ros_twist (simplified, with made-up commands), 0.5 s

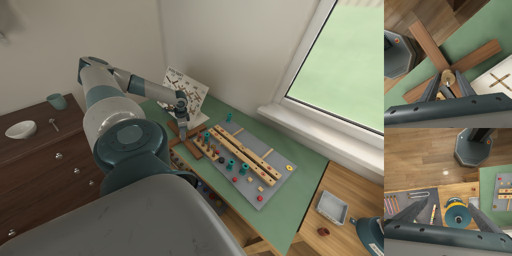R 604 -303 391, 0 0 -100, 0 100 0, 128. L 311 612 39, 0 0 -100, 29 96 0, 50. Base. Head 62 45. Camera 92 73 689, 33 62 -71, 88 -47 0

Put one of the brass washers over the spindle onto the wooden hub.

right_twist: {linear: {x: -0.001, y: 0.000, z: 0.000}, angular: {x: 0.00, y: 0.00, z: 0.00}}
right_gripper: {position: 0.128}
left_twist: {linear: {x: 0.019, y: -0.020, z: 0.165}, angular: {x: 0.00, y: 0.00, z: 0.00}}
left_gripper: {position: 0.050}
cmd_vel: {linear: {x: 0.000, y: 0.000}, angular: {z: 0.000}}
head: {pan: 0.00, tilt: 0.00}
